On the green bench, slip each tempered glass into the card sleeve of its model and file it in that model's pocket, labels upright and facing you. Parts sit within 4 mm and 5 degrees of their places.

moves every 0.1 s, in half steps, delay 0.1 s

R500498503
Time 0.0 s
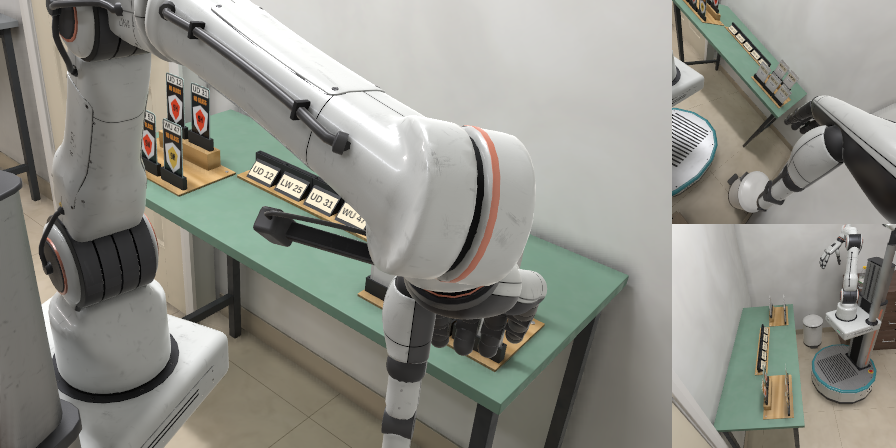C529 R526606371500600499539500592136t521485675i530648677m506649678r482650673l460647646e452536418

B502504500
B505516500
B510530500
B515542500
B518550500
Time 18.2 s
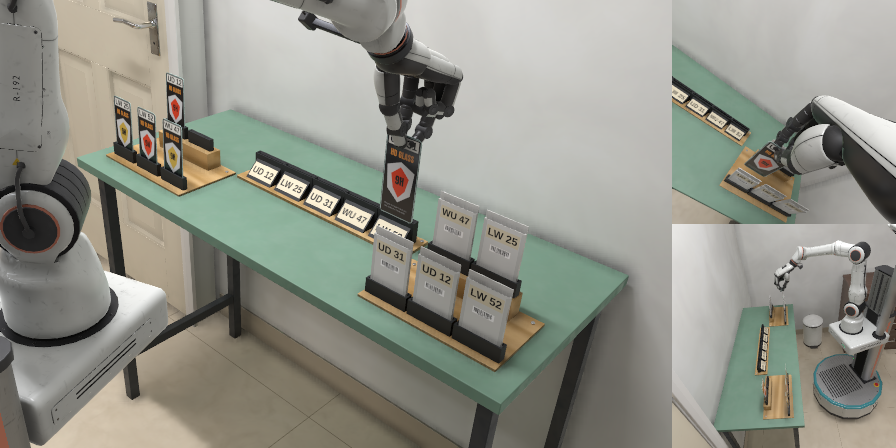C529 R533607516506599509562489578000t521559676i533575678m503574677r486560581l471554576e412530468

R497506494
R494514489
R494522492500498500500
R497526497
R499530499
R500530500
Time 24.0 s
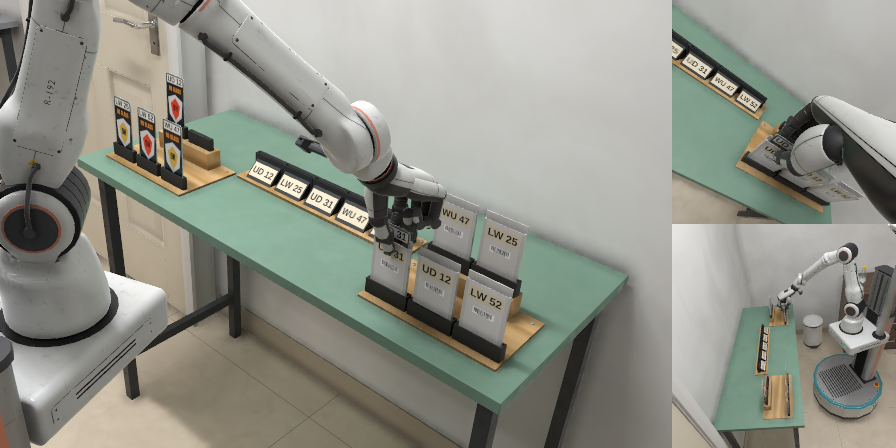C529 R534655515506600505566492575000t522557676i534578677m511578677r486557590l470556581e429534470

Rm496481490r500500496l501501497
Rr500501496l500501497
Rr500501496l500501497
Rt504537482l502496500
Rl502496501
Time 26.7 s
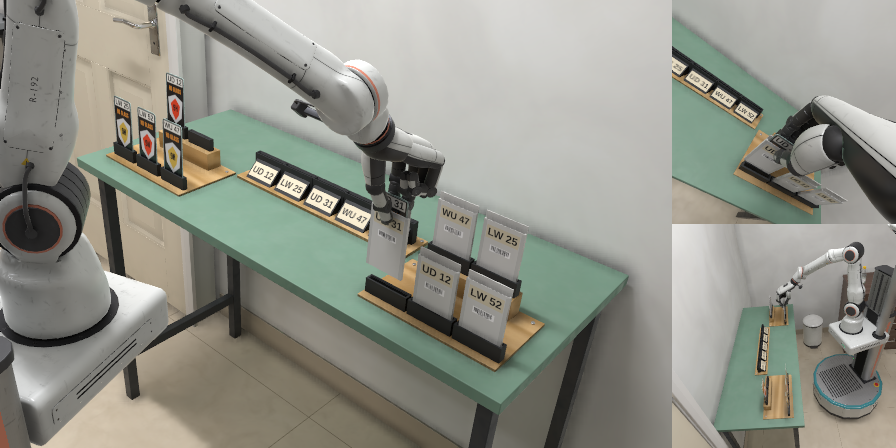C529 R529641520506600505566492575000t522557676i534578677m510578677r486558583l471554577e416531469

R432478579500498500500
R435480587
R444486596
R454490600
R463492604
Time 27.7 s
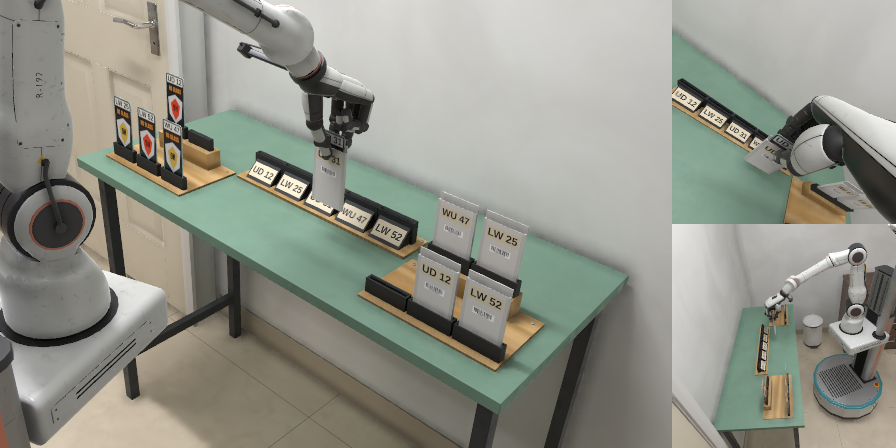C529 R503635572505600504565493576000t522557676i534578677m510578677r486558583l471554577e415531477

R485498605
R497500600
R515502582
R526502559
R530502538
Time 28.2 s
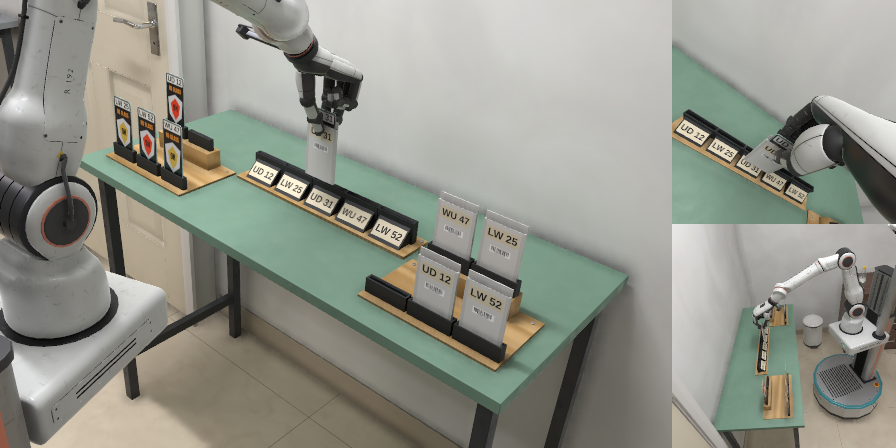C529 R502636598505600504565494576000t522557676i534578677m510578677r486558583l471554577e424536492

R523502519
R514502505
R507502498
R501504496501500499500
hold
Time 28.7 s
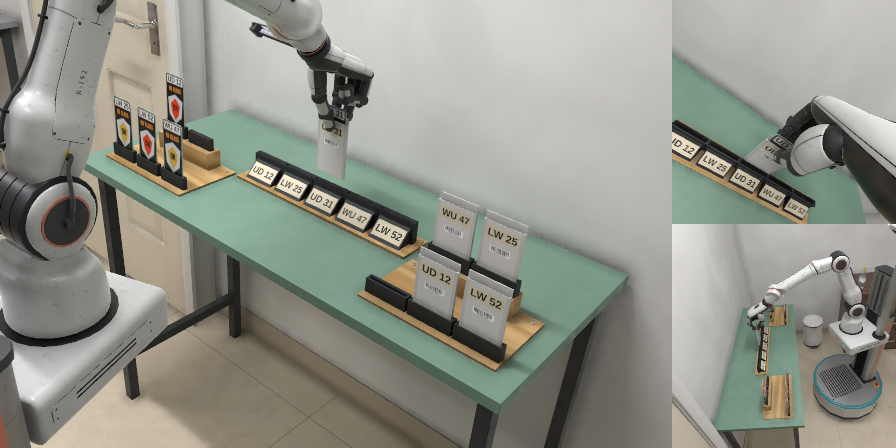C529 R506637603505600505565493576000t522557676i534578677m510578677r486558583l471554577e426538495

hold
hold
hold
hold
R501496496
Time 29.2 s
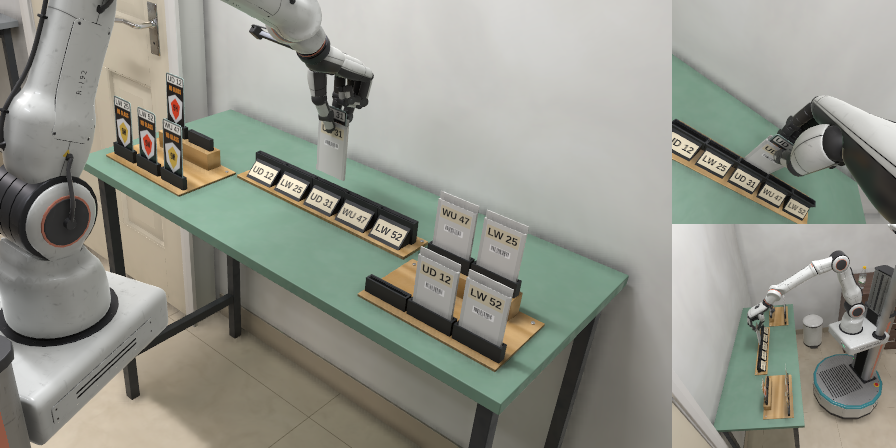C529 R506637603505600505565492576000t522557676i534578677m510578677r486558583l471554577e426537495

hold
hold
hold
R500508497
R499518496
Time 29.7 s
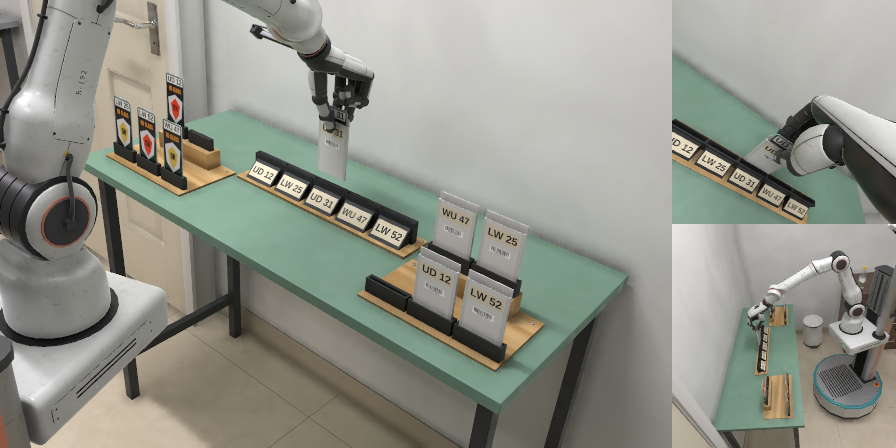C529 R507637603506600505565492576000t522557676i534578677m510578677r486558583l471554577e426538495

R499524496501500499500
R500524497
R499526499
R499528499
R499534499
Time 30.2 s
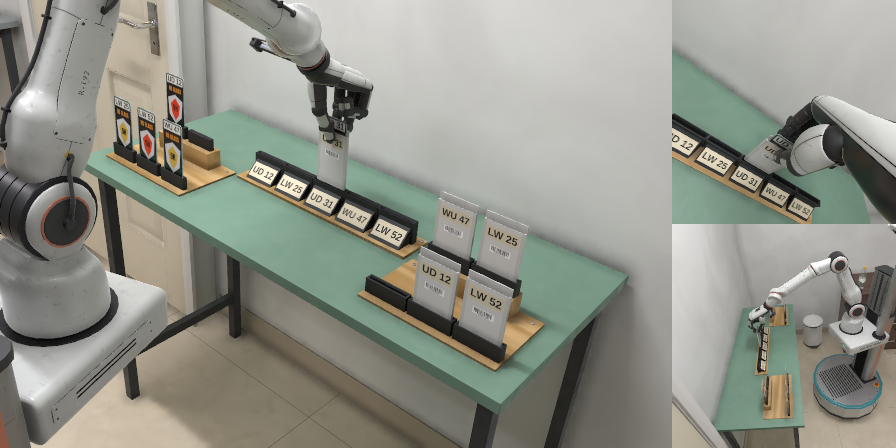C529 R507644603506600506565492576000t522557676i534578677m510578677r486558583l471554577e428539497

R500538497
R500536497
R499530496
R499520499
R499512499
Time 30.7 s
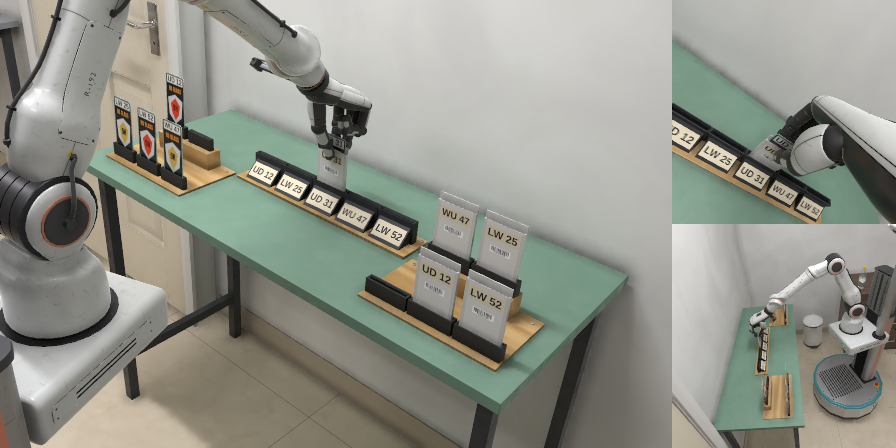C529 R507654602506600506565492576000t522557676i534578677m510578677r486558583l471554577e430541500

hold
hold
hold
Rt502519492i498491496m499490495l500500501
Rt501500500i500499500m500499500l500500501
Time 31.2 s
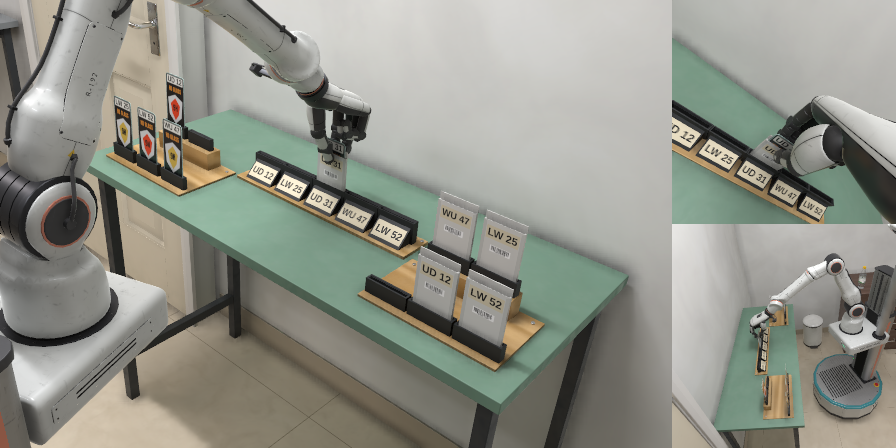C529 R507655603506600506565492576000t522557676i534578677m511578677r486558583l470554577e430541500

Rt500499500i500501500m500501500l501500500
Rt500499500i500502500m500502500l501500500
Rt500499500i500502500m500502500
Ri500503500m500503500
Rt500491500i500509500m499508500r500499503l501500502
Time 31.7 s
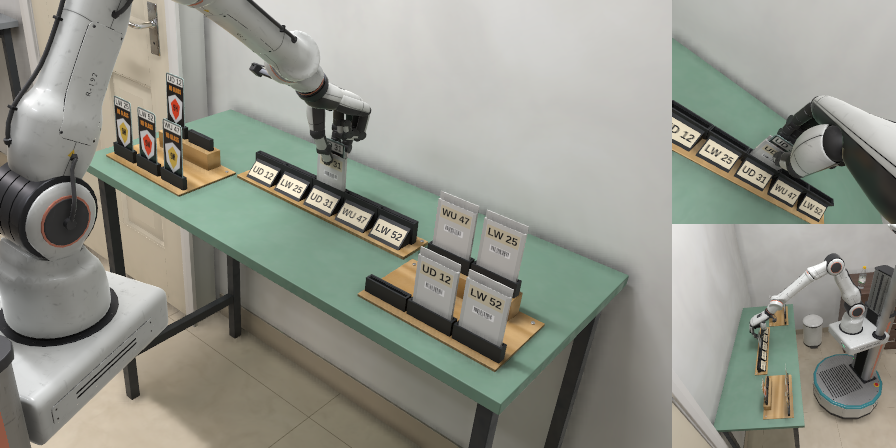C529 R507655603506600506565492576006t522554676i534581678m511581678r486557583l470554577e430541500

Rt499490500i500509500m499509500r500500505
Ri500505500m499506500r500500504l500501505
Rm499502500r500500503l500501505
Rt500499500r500500503
Rr500500503
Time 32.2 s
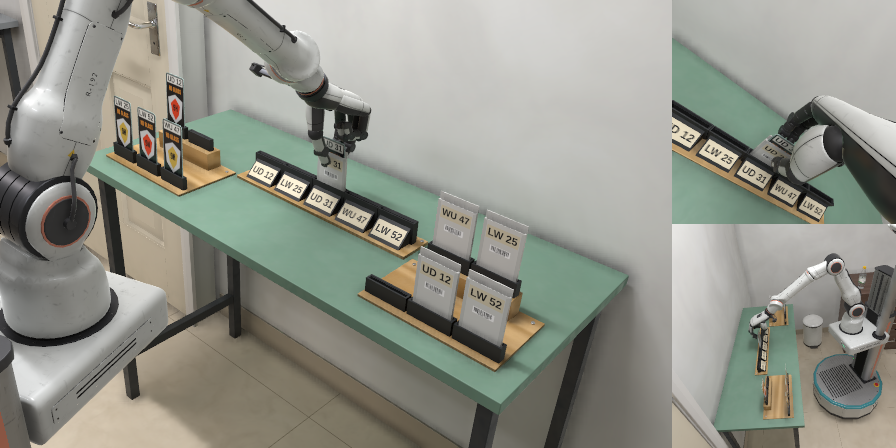C529 R507655603506600506565492576024t521544676i534589677m509589678r486557589l470555583e430541500

R500488497r500500503l500501501
R500470497r500500503
R500450500r500500503
R500436500l501500501
R494434503
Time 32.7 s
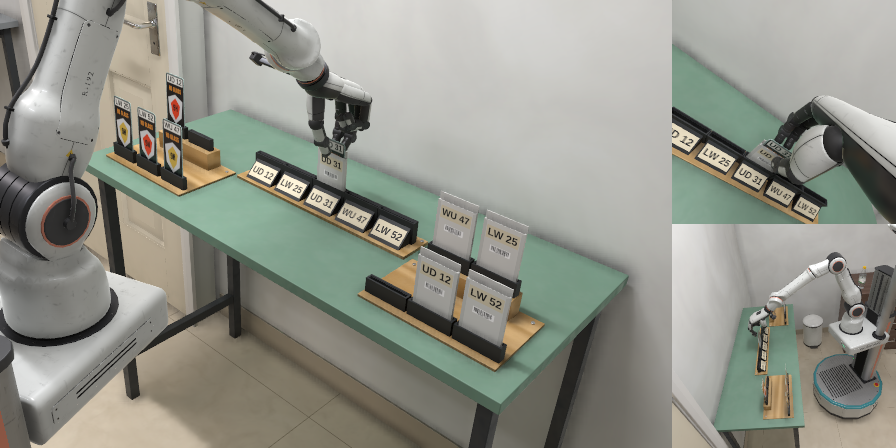C529 R507646603506600506565491576024t521544676i534589677m509589678r486557594l470556584e428539497

R485442507
R465454522
R441462538
R422472549
R413478555
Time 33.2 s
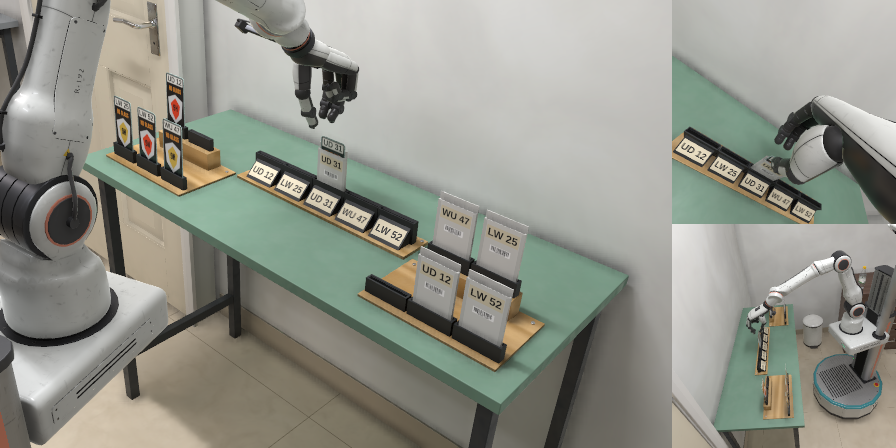C529 R495634610506600506565491576024t521544676i534589677m509589678r486557594l470555585e422537495

R408484561
R406488559
R408490558
R406488559
R408490558
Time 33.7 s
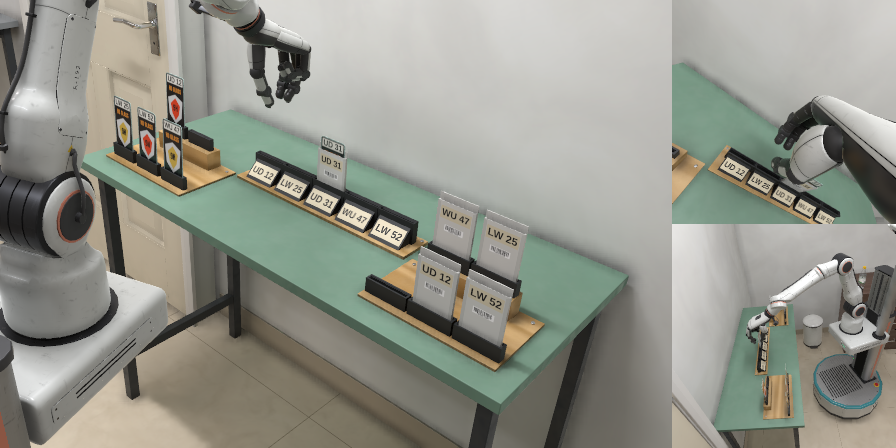C529 R469630627507600506565491575024t521544676i534589677m509589678r486557594l470555585e416538501

R409490559
R410488558500500503500
R408490561
R408490561
R410490558
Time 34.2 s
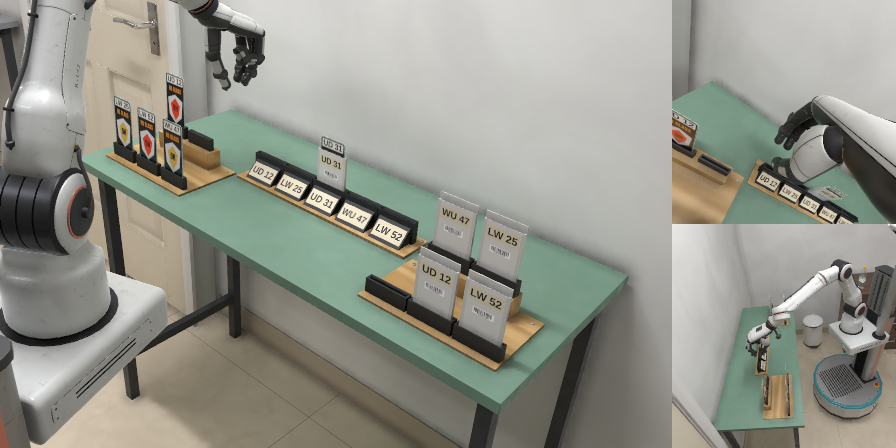C529 R444628644506600505565492575024t521544676i534589677m509589678r486557594l470555585e410543512

R409488557
R409488559503500500500
R410492558
R413498555
R424506549
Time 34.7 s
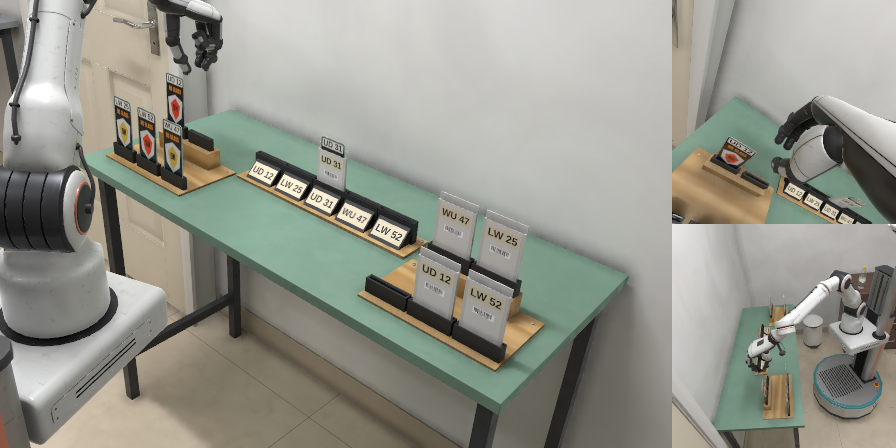C529 R419626660506600506566492575024t521544676i534589677m509589678r486557594l470555585e402552525

R441516538
R464526523501500501500
R483536509
R496540501
R500534497
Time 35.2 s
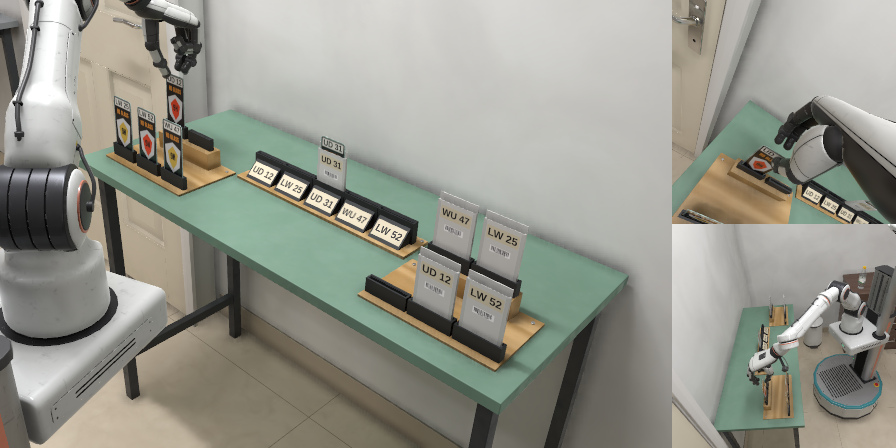C529 R410635667506600506566492575024t521544676i534589677m509589678r486557594l470555585e398559532

R501518496
R503504497
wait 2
R500498497
Rt500504500i500497500m500495500
hold
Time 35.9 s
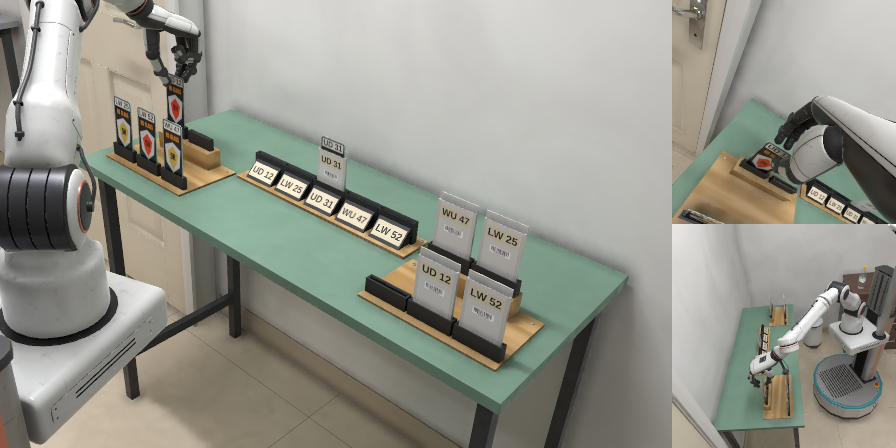C529 R409638667505600506566492575022t521545676i534588677m509588678r486557594l470555585e398559532

Rt500504500i500497500m500495500
Rt500504500i500497500m500495500
Ri500497500m500495500
Rt500504500i500497500m500495500
Rt500504500i500497500m500495500
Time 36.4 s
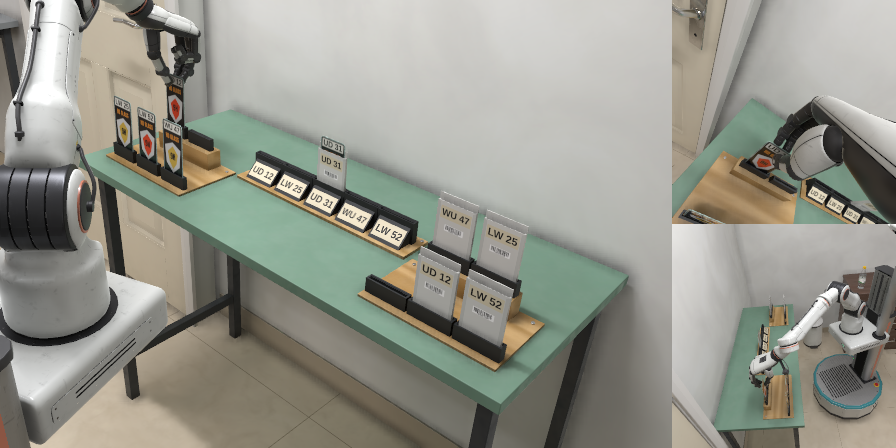C529 R409638667505600506566492575009t521551676i534583678m509579678r486557594l470555585e398559532

Rt500504500i500497500m500495500
Rt500504500i500496500m500495500
Rt500504500i500496500m500497500
Rt500499500i500496500m500499499
Ri500496500m500500499
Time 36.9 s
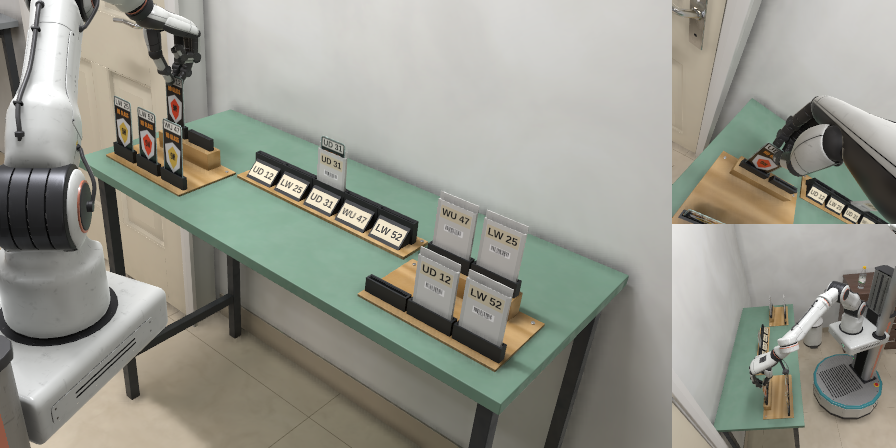C529 R409638667505600506566492575000t522555677i534577678m509575679r486557594l470555585e398559532

Ri500496500
Rt500509497i499498499m499496498r500500499l500500499
Rt502524492i497493496m499489495r500500496l500500497
Rt504537484i496486493m498483491l501500496
Rt505538483i496484493m498481490r500500496l501501496
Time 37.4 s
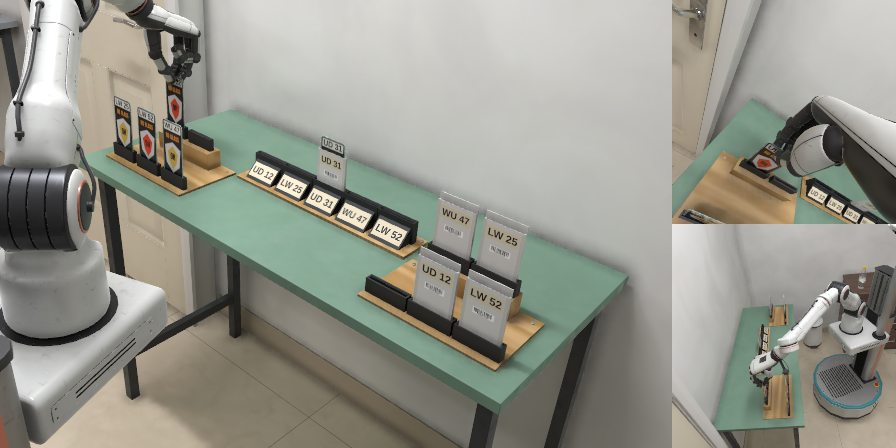C529 R409638667505600506566492575000t521558676i533574677m508574677r486557591l470555582e398559532

Rt505536483i496484493m499480489r500500496l501501496
Rr500500496l501501496
Rm498480489r500501496l501501497
Rr500501496l500501497
hold
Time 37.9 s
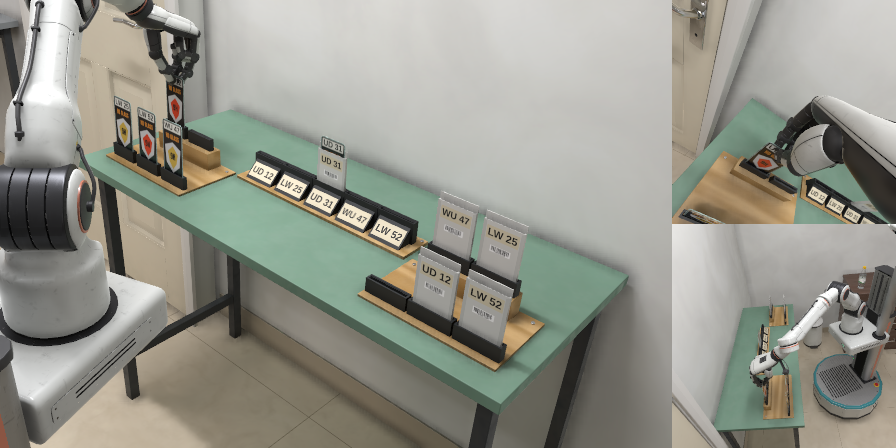C529 R409638667505600506566492575000t521558675i532574677m507574678r487558584l470557576e398559532

Rr499501496l500501497
R503496497
hold
Rt504535484r500502498l500501498
hold
hold
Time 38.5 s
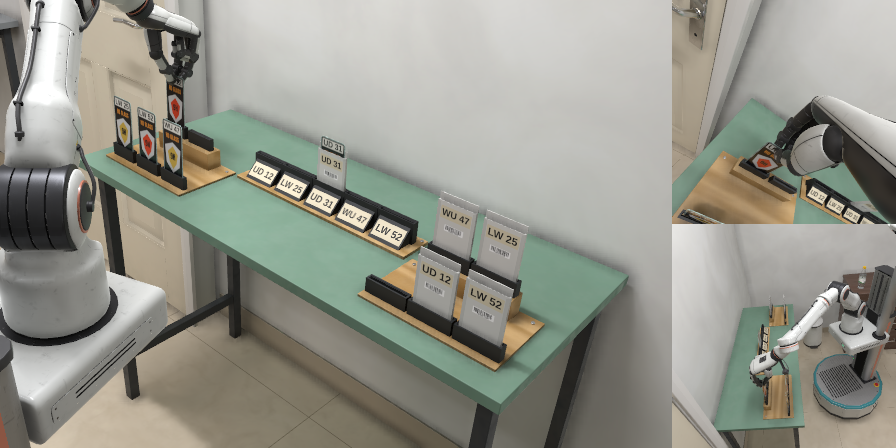C529 R410638667505600506566492575000t521558676i532574677m508574678r486560579l469559572e398559532

Rr499501500l502497503
hold
hold
Rl502497503
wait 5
R501484496
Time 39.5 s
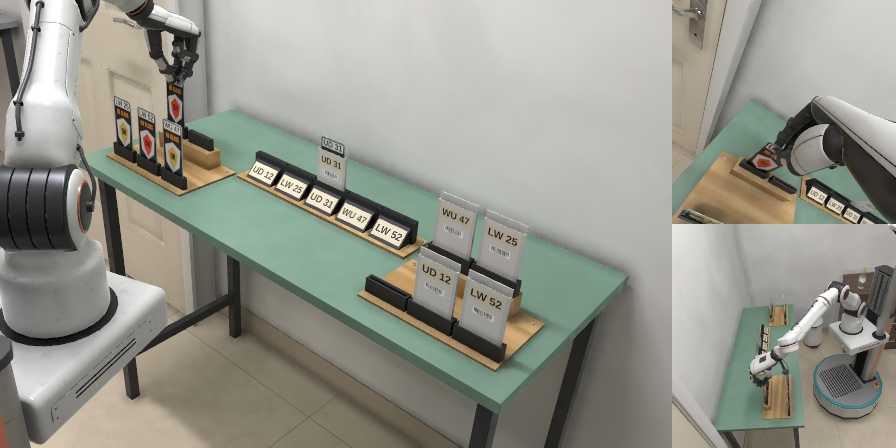C529 R410638667505600506566492575000t521558676i532574677m508574678r486560581l471554576e398559532

R501472496
R501458499
R501454499
R500456497
R501464496
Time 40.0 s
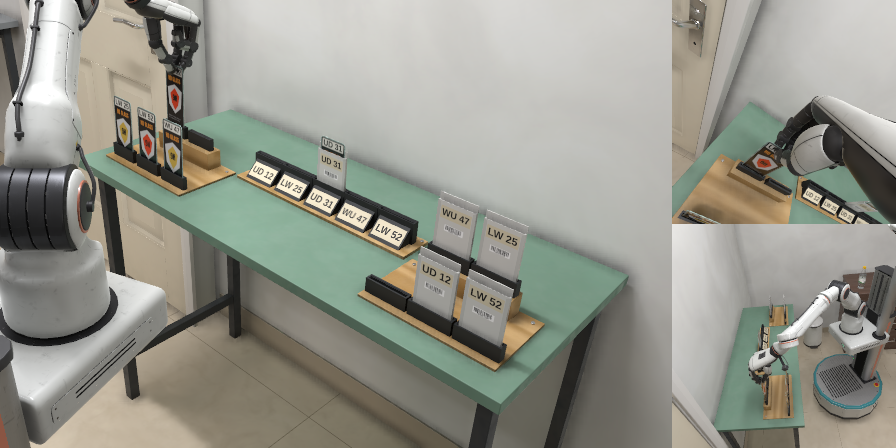C529 R410629667505600506566492575000t521558676i532575677m508573677r486560581l471554576e399558531

R501480499
hold
hold
hold
R518494476
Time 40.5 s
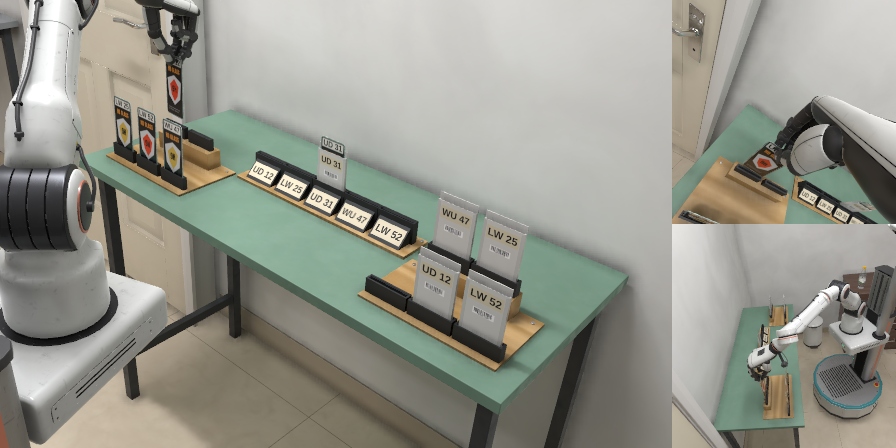C529 R410626667505600506566492575000t521558676i532575677m508573677r486560581l471554576e399558531

R536490454
R554484433
R564484423
R568484415
R571484413
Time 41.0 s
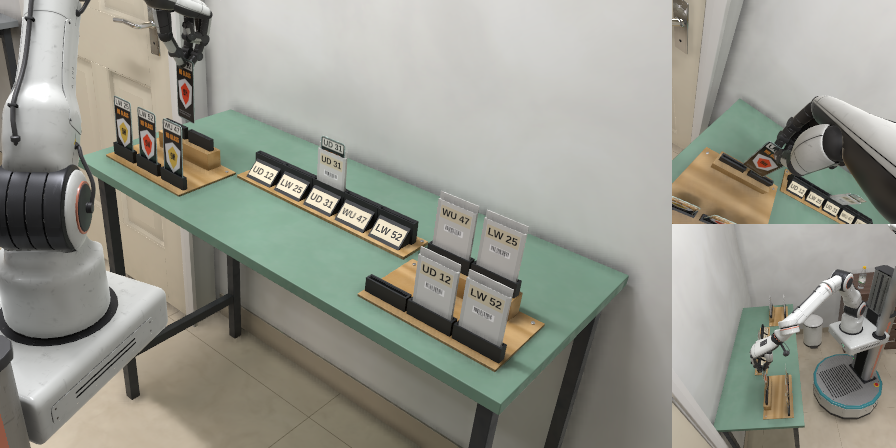C529 R422623652505600507566491575000t521558676i532575677m508573677r486560581l471554576e404544515

R571482413
R572482414499498499500
R572484414
R571484413
R571484413
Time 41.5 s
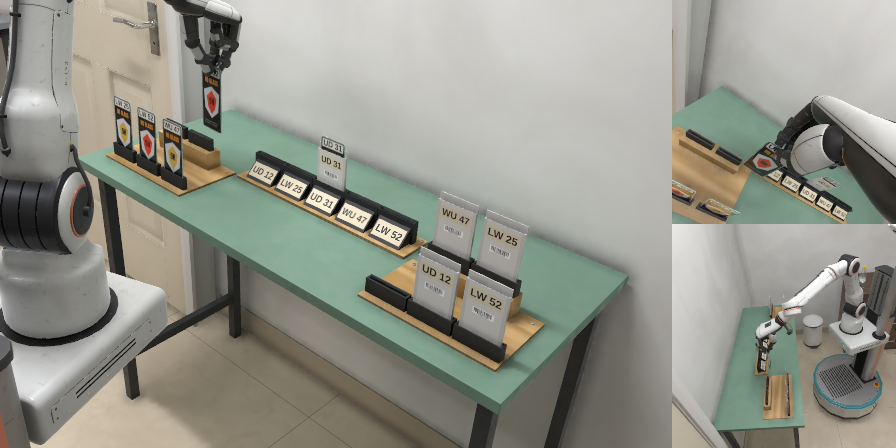C529 R442619629506600507564491576000t521558676i532575677m508573677r486560581l471554576e408534493

R571484415
R571484415499498499500
R571482413
R571484413
R569484414500500500500
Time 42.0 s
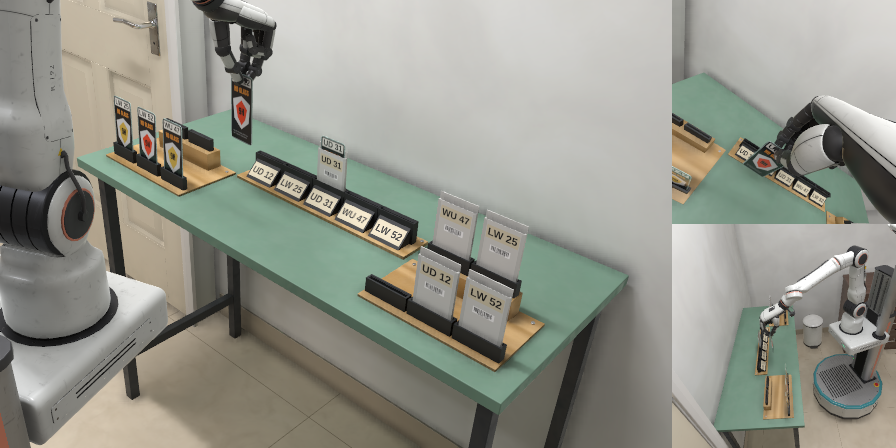C529 R461615606506600508564490577000t521558676i532575677m508573677r486560581l471554576e408531475

R569484414500498500500
R569484417
R571484415
R571486415499500499500
R569486417499498499500
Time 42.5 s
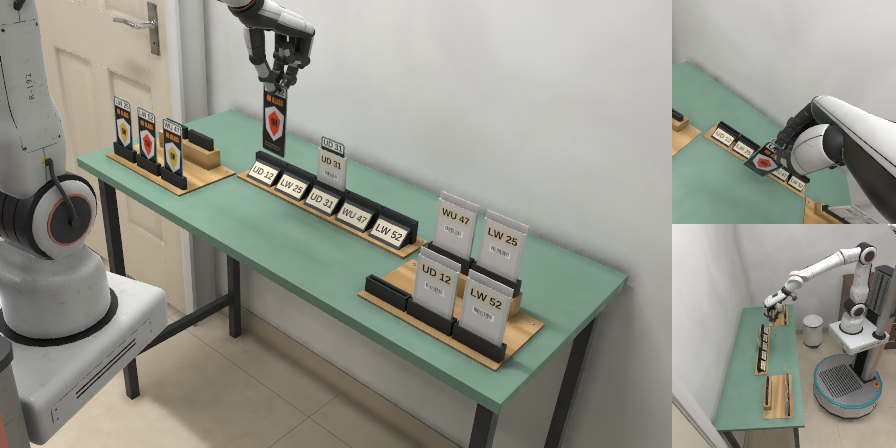C529 R480611583506599509563490577000t521558676i532575677m508573677r486560581l471554576e402530464

R568486415
R572486414
R571488415499500499500
R571490415
R571490415499498499500
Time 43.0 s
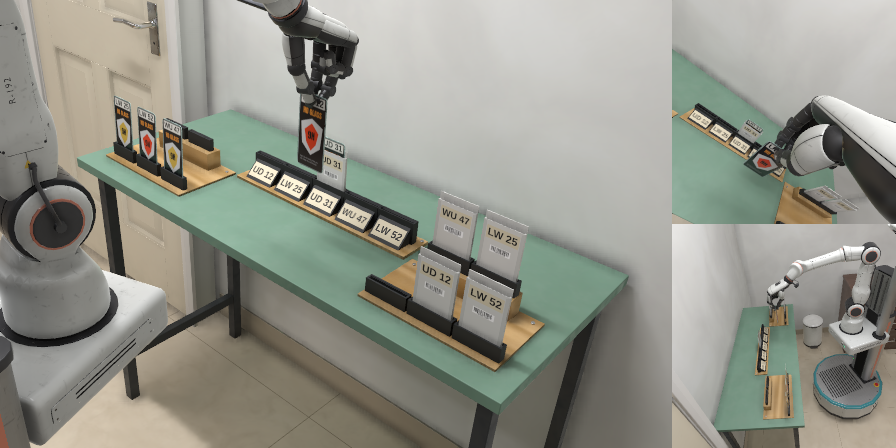C529 R500608560506599509562489578000t521558676i532575677m508573677r486560581l471554576e399530463

R571494415
R571496415
R571496415
R572496414
R571500415
